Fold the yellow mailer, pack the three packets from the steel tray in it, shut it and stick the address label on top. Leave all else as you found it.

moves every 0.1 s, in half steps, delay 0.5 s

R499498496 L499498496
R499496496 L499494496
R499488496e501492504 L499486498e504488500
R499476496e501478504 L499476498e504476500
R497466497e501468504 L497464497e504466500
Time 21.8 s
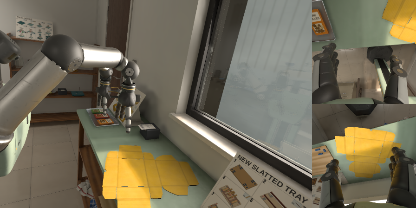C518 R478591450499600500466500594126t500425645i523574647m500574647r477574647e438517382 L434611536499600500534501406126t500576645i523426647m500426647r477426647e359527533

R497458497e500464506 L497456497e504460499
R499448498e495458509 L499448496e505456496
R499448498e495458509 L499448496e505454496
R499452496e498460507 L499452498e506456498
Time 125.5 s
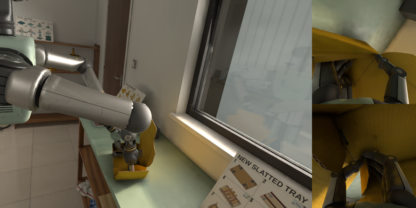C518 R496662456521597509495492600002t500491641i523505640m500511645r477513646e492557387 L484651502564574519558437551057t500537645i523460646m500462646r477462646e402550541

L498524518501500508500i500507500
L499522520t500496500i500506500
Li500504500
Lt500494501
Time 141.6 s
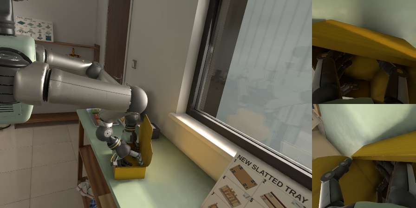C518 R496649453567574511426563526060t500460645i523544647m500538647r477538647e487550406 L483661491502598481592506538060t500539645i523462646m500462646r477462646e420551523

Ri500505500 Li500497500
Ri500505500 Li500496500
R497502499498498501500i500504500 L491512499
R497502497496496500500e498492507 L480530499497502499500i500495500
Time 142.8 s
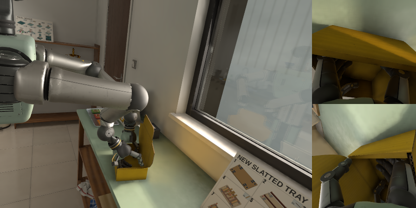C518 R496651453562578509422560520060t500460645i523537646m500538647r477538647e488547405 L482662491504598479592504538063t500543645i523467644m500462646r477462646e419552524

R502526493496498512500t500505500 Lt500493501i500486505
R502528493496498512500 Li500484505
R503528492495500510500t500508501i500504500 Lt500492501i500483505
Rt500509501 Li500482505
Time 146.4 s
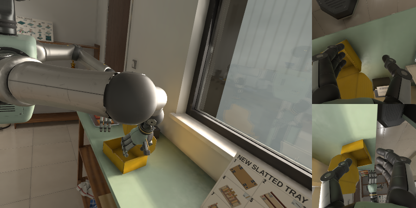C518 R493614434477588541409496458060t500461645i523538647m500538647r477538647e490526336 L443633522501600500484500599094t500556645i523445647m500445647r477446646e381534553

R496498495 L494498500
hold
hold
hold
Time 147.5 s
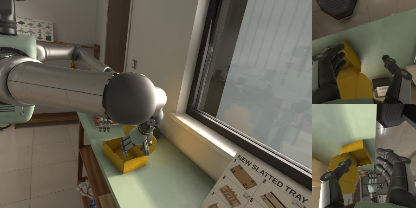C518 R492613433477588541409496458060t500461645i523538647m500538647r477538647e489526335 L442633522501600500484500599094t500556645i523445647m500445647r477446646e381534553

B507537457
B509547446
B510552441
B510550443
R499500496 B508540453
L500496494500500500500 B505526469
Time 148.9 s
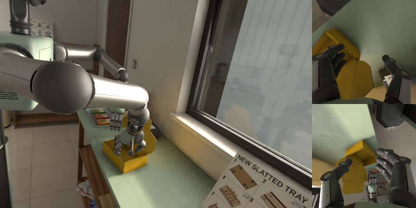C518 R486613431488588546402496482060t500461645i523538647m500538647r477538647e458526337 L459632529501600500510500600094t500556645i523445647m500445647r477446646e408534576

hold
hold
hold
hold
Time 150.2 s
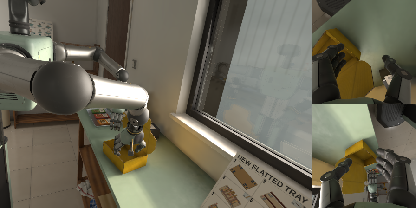C518 R486613432488588546402496482060t500461645i523538647m500538647r477538647e458526337 L459633530501600500509500600094t500556645i523445647m500445647r477446646e407534577

R557452520527498504500 L433520619500466500500
R555456519527498504500 L436518616500466500500
R554458517526496505500 L434520612501468502500
R550458517525496503500 L440520605503470501500
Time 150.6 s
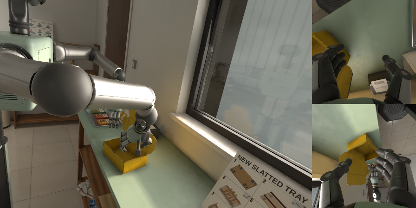C518 R495606435485581557402496479060t500461645i523538647m500538647r477538647e459527337 L450636548501600500492500600094t500556645i523445647m500445647r477446646e389536586

R540468514520498503500 L444524604502470499500
R527478509513500501500 L447530594500474500500
R510488503 L460542563500482500500
L479554534503490501500
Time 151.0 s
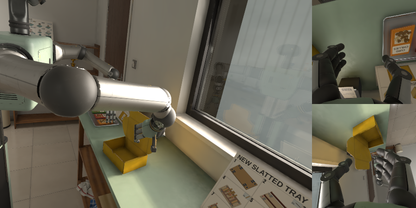C518 R507596440481567571403497477060t500461645i523538647m500538647r477538647e462528341 L436640573501600499468501595094t500556645i523445647m500445647r477446646e369537590

L492548512
L498532501
L499514498
hold
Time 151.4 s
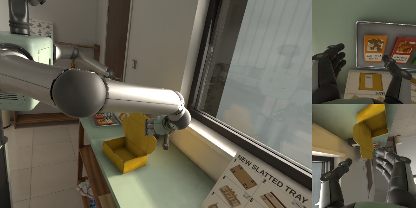C518 R515590443478558579403498475060t500461645i523538647m500538647r477538647e464530344 L424647594500600499449501586094t500556645i523445647m500445647r477446646e359539591

L499498496499500498500
hold
R499498498
hold
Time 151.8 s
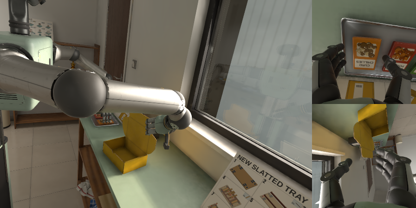C518 R515590443479558579403498475060t500461645i523538647m500538647r477538647e464530344 L423656597499600500447500585094t500556645i523445647m500445647r477446646e362541591

hold
R499498496
L501496497
R499498496
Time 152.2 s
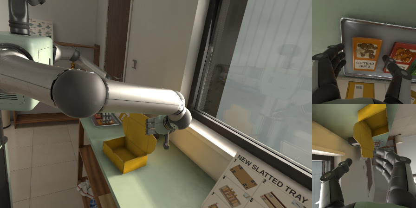C518 R515590443479558579403499475060t500461645i523538647m500538647r477538647e464530344 L423656597500600500447500585094t500556645i523445647m500445647r477446646e362541591

hold
hold
hold
hold
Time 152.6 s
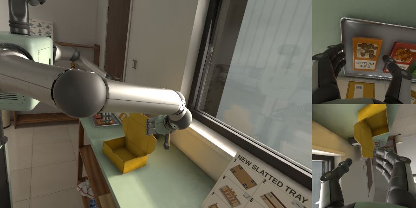C518 R515590443479558579403499475060t500461645i523538647m500538647r477538647e464530344 L423656597500600500447500585094t500556645i523445647m500445647r477446646e362541591

hold
hold
hold
hold
R499498498
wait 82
L497500499t500498500r500501500
L492508501t500492500i500503500m500503500r500505500
L487518505500498500500t500489500i500507500m500507500r500508500
L491520504t500489500i500510500m500510500r500511500
L496518500i500511500m500511500r500506500e517500500
L499512498t500499501i500505500m500505500r500506501
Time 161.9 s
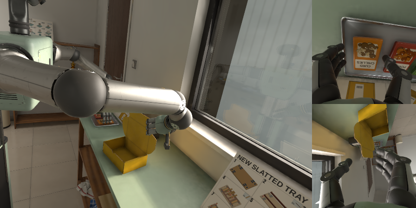C518 R516590443479558579403499475060t500461645i523538647m500538647r477538647e464530344 L423656597500600500447500585094t500556645i523445647m500445647r477446646e362541591

L499508498t500506501i500499500m500499500r500501501
L497506499t500494500i500503500m500503500r500506500
L496504500t500481498i500510499m500510499r500510499
Lt500473496i500515499m500514499r500515498
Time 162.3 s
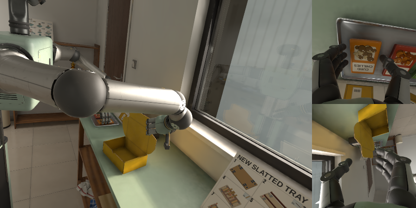C518 R516590443479558579403499475060t500461645i523538647m500538647r477538647e464530344 L421660597500600500446500584076t500546645i523453647m500453647r477454646e363542591

L497502499m500513499r500515499
L497500499t500472495i500518498m500518498r500519498
L497494499
L497482499t500472495r500519498
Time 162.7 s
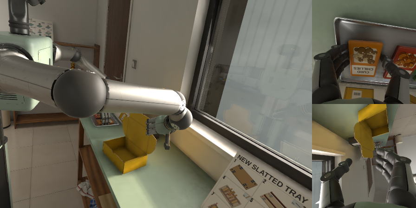C518 R516590443479558579403499475060t500461645i523538647m500538647r477538647e464530344 L422662597500600500446500584076t500548645i523455647m500455647r477456647e364542591

L499466498
L497450499
L499440498
L499442498
L499450498
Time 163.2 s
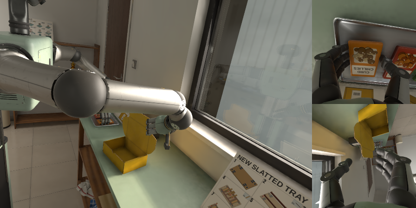C518 R516590443479558579403498475060t500461645i523538647m500538647r477538647e464530344 L421660598500600500446500584072t500547645i523457646m500457646r477458647e363542591

L497472499
L499490498
L499498498
hold
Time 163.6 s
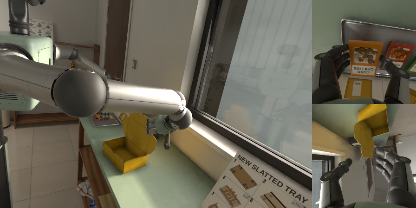C518 R515590443479558579403499475060t500461645i523538647m500538647r477538647e464530344 L421649598501600500446500584072t500547645i523457646m500457646r477458647e358539591

hold
Li500516499m500516499r500518498
hold
hold
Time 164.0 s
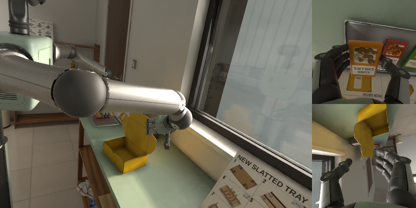C518 R516590443479558579403499475060t500461645i523538647m500538647r477538647e464530344 L421646598500600500446500584072t500547645i523457646m500457646r477458647e357538591

hold
hold
hold
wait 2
L502494478
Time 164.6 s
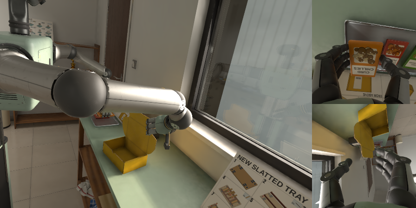C518 R516590443479558579403499475060t500461645i523538647m500538647r477538647e464530344 L421646598500600500446500584072t500547645i523457647m500457647r477458647e357538591

L507490452500498500500
L514486415500496500500
L519484385500494500500
L523480366500494500500
L522480365500492500500e564492498
L524480359500492500500e585492492
L524478355498494501500
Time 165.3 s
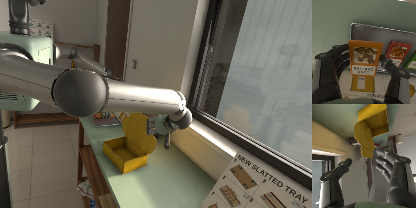C518 R516590443479558579403499475060t500461645i523538647m500538647r477538647e464530344 L423645588500600500445500583072t500547645i523457647m500457647r477458647e358538591

L523480356498494501500
L526482363498492501500
L538486373e626498455
L556490379498496501500e640488434
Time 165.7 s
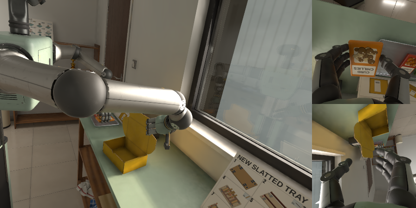C518 R516590443479558579403499475060t500461645i523538647m500538647r477538647e464530344 L429641559501600501440500580072t500547645i523457647m500457647r477458647e370537590

L575496391e636484420
L590500400e623490413
L596502404
L593504408
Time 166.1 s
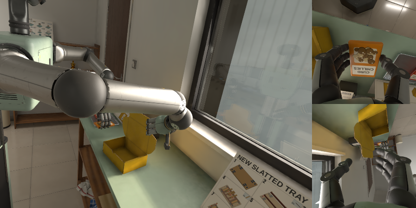C518 R516590443479558579403499475060t500461645i523538647m500538647r477538647e464530344 L435637530500600500437500578072t500547645i523457647m500457647r477458647e395538584

L585514415
L571528429
L554552446
L538572466
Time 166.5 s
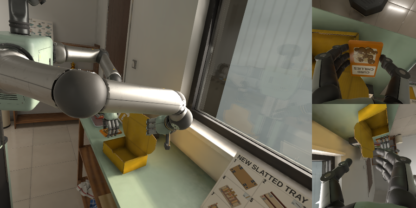C518 R516590443479558579403498475060t500461645i523538647m500538647r477538647e464529344 L454637508500600500436500577072t500547645i523457647m500457647r477458647e421536566

L523576482
L515566490
L507550495
L501534497
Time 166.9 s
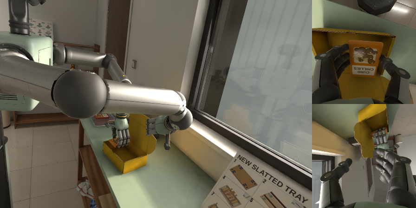C518 R516590442479558579403499475060t500461645i523538647m500538647r477538647e464529344 L471644492499600500436500577072t500547645i523457647m500457647r477458647e435542548

L498522501
L496512501
L496506501
hold
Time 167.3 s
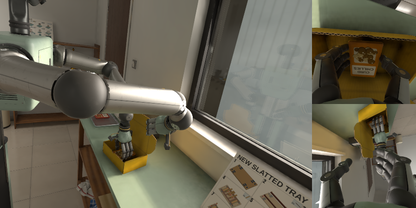C518 R516590443479558579403499475060t500461645i523538647m500538647r477538647e464529344 L475658488499600500436500577072t500547645i523457647m500457647r477458647e437551540

hold
hold
hold
hold
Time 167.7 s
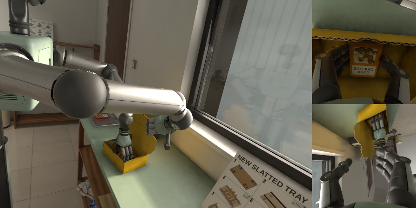C518 R516590442479558579403499475060t500461645i523538647m500538647r477538647e464529344 L475662488500600500436500577072t500547645i523457647m500458647r477458647e437553540

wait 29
L498498501500500500500
hold
hold
hold
hold
L496500501t500484499i500509499m500509499r500510499
Lt500498500i500501500m500501500r500501500
L496502501t500501500i500499500m500499500r500499500
hold
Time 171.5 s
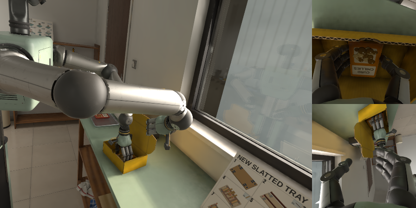C518 R516590443479558579403499475060t500461645i523538647m500538647r477538647e464530344 L475662488500600500436501577072t500548645i523457647m500458647r477458647e437553540

Lt500499500i500499500m500499500r500499500
L496500501503500501500t500500501i500498500m500498500r500498500
Lt500504500i500495500m500494500r500495500
L498502501t500508500i500489500m500489500r500489500
Lt500508500i500486500m500485500r500486500
Lt500504500i500486499m500487499r500487499
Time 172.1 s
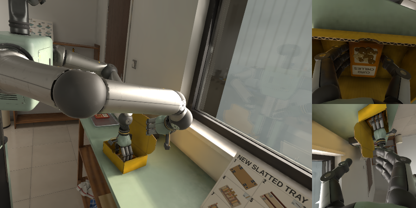C518 R516590443479558579403499475060t500461645i523538647m500538647r477538647e464529344 L475662488501600499436501577076t500550645i523456647m500457647r477457646e437553540

Li500490499m500491499r500495500
Lr500501500
Li500499500m500502500r500504500
L498498501i500505501m500505501
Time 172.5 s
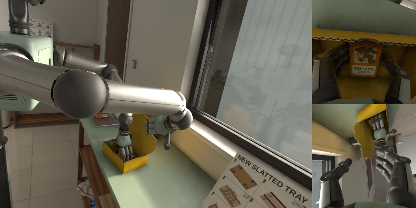C518 R516590443479558579403499475060t500461645i523538647m500538647r477538647e464530344 L475662488500600500436500577091t500556645i523448647m500447647r477447647e437553540

L496494501t500496501i500503501m500503501r500502501
L496486501t500490501i500506501m500504501r500504501
L496466501t500484500i500507501m500507501r500506501
L494436500t500504500i500501500m500501500r500501500
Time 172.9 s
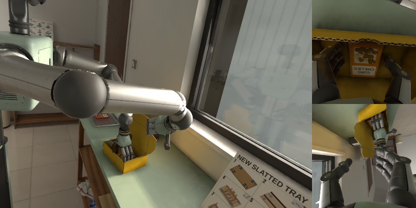C518 R516590443479558579403499475060t500461645i523538647m500538647r477538647e464530344 L475662488500600501436500577100t500558645i523439646m500440646r477442646e437553539

L486418508t500506500i500500499m500500499
L471418524t500509499i500499499m500498499r500497499
L449434546t500504499e471458559
R497498503500500500500 L425456571r500499500e452468579
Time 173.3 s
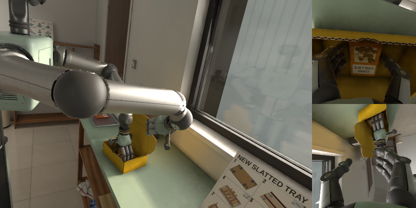C518 R516590443479558579403499475060t500461645i523538647m500538647r477538647e464530344 L475659488500600501436500577086t500550646i523445647m500445647r477447647e437552540

L406472589e432478594
L398478596e416484598
L404482600e404488594
R496498500 L414490605499502503500e393492587
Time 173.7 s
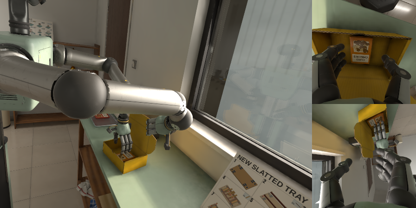C518 R516590442479557579403499475060t500461645i523538647m500538647r477538647e464529344 L469643493501600501436500577093t500556645i523445646m500445646r477446646e433542550

L431496613501504502500e388490576
L443504623500506500500e380490567
L454508628500506500500
L455508632501506502500
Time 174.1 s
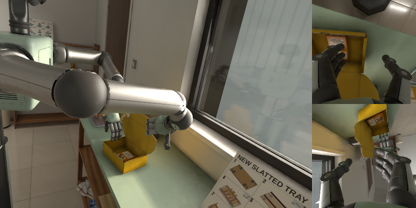C518 R516590443478557579403498475060t500461645i523538647m500538647r477538647e464530344 L449637513501600500436500577093t500556645i523445646m500445646r477445647e415538571

L454510634503506501500
L454510630502508499500
L456510629502508499500
L456508629502506499500
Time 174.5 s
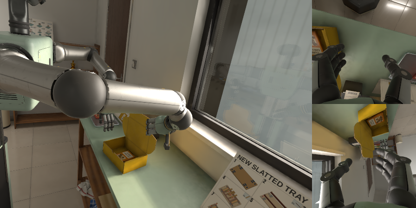C518 R515590443479557579403498475060t500461645i523538647m500538647r477538647e464530344 L436638538501600500439501579093t500556645i523445646m500445646r477445647e388536586

L456508627502506499500
L457508625502508499500
L459508619502508499500
L458508622502506499500
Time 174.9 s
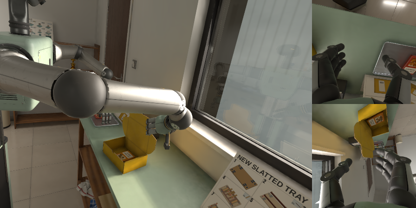C518 R515590443479558579403499475060t500461645i523538647m500538647r477538647e464530344 L426640567500600500443500582093t500556645i523445646m500445646r477445647e364537591

L458510622503506501500
L461516614503506501500
L468528592502506499500e520502503
L480544557e530502505
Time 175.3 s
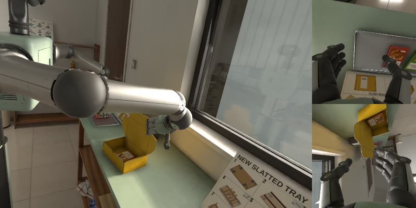C518 R515590443479558579403498475060t500461645i523538647m500538647r477538647e464530344 L417642594500600500448501585093t500556645i523445646m500445646r477445647e351538590

L489550528
L497540508
L497524497
L499508496
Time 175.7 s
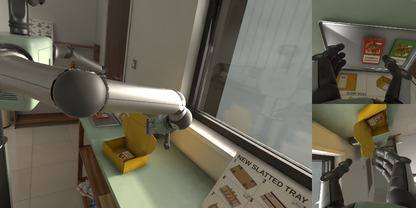C518 R515590443479558579403498475060t500461645i523538647m500538647r477538647e464530344 L409647618500600499451501587094t500556645i523445646m500445646r477445647e351539590

hold
L499498496500500500500
hold
L499498498
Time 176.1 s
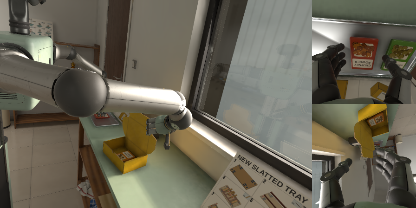C518 R516590443479558579403498475060t500461645i523538647m500538647r477538647e464529344 L408656622500600500452500588094t500556645i523445646m500445646r477445647e355540591

hold
hold
hold
hold
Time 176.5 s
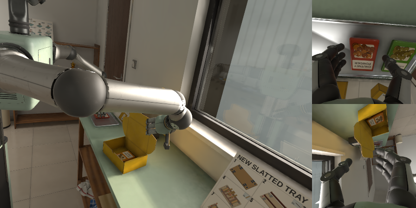C518 R515590443479558579403498475060t500461645i523538647m500538647r477538647e464529344 L408656622500600500452500588094t500556645i523445646m500445646r477445647e356540591

hold
L498508494t500497500i500503500m500503500r500502500
L497518493t500494500i500506500m500506500r500505500
L498520494t500491500i500509500m500509500r500509500
L499516498t500490500i500511500m500511500r500511500
L499512498t500492500i500506500m500506500r500505500
L499506498t500494500i500501500m500505500r500505500
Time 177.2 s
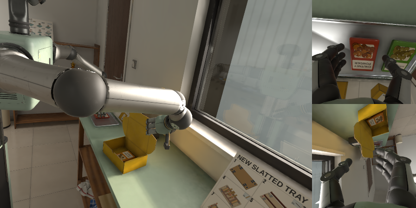C518 R515590443479558579403498475060t500461645i523538647m500538647r477538647e464529344 L408657622500600500452500588093t500556645i523446646m500445646r477445647e356540591

L499504498t500501500i500503500m500503500r500502500
L499504496t500489500i500509500m500508500r500508500
Lt500478498i500514499m500513499r500513499
L497502499t500474497i500515499m500514499r500513499
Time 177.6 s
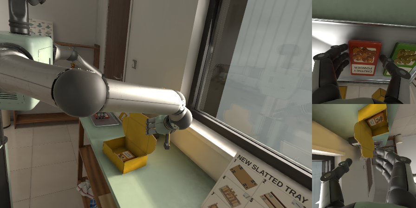C518 R516590443479558579403498475060t500461645i523538647m500538647r477538647e464529344 L408661622500600500452500588075t500548645i523455646m500455646r477455647e358542591

L497500499t500471495i500518498m500517498r500516498
L497494499t500471495r500517498
L497482499m500517498
L497466499
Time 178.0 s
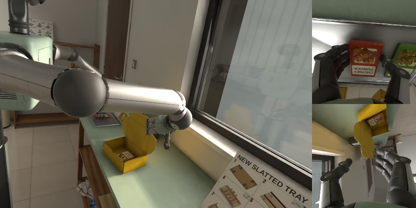C518 R515590443479558579403498475060t500461645i523538647m500538647r477538647e464529344 L408662621500600500452500588072t500547645i523457646m500457646r477457647e358542591

L497450499
L499438498
L499440496
L499450496
L499472498
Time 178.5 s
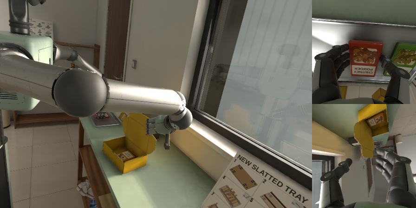C518 R516590443478558579403498475060t500461645i523538647m500538647r477538647e464529344 L408659622500600500452500588072t500547645i523457646m500457646r477458646e356541591

hold
hold
hold
hold
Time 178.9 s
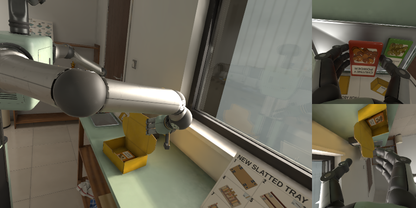C518 R515590443479558579403498475060t500461645i523538647m500538647r477538647e464529344 L408647621500600500452500588072t500547645i523457646m500457646r477458646e350538590

hold
hold
L499496498
hold
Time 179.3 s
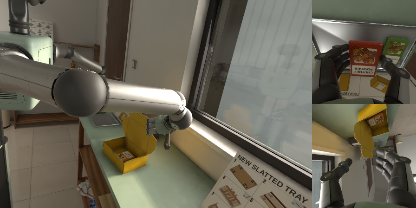C518 R515590443479558579403498475060t500461645i523538647m500538647r477538647e464529344 L408646621500600500452500588072t500547645i523457646m500457646r477458646e350538590

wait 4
L504494477
L511492453500498500500
L519490424500496500500
L526488397500494500500
L533484377500492500500
L535484370500492500500
L538484367500492500500
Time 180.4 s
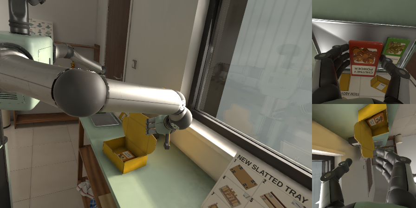C518 R515590443479558579403498475060t500461645i523538647m500538647r477538647e464529344 L409646619500600500452500587072t500547645i523457646m500457646r477458646e349538590

L535486366498492501500e556494506
L538484362497492499500e572492504
L538484367498492501500e582494500
L532486369498494501500e595494495
